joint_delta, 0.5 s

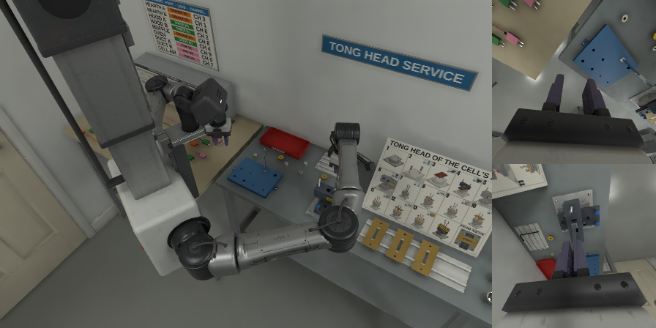R joints 97 27 -87 80 -85 97 117, 603 -141 249, 0 0 -100, -90 -44 0, 5. L joints 85 68 -76 141 -84 97 -52, 334 273 204, 0 0 -100, 83 -56 0, 34. Torso joints 329. Base. Camera -13 -735 1215, 27 62 -74, 87 -48 -8

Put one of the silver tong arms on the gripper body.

R478503490512481477506495 B500500500
